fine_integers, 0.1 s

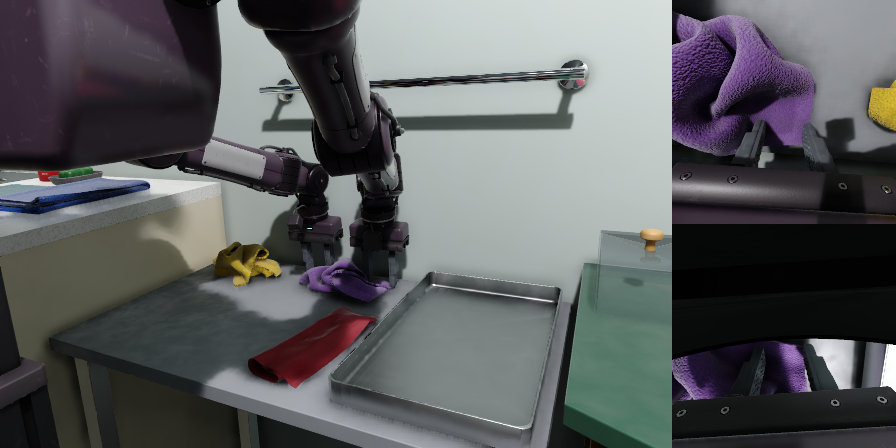R 648 -70 738, 8 1 -100, 0 -100 0, 42. L 664 81 736, 13 0 -99, 1 100 0, 41. Base. Camera -257 -432 1104, 86 44 -25, 44 -90 -4
64768,-7049,73777,-31343,-49,-1181,4185,66356,8094,73616,155,30117,-34,4058,0,0,0

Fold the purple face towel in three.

64756,-7168,73511,-31375,85,-1029,3883,66254,8183,73278,153,30140,-24,3898,13,-1,0
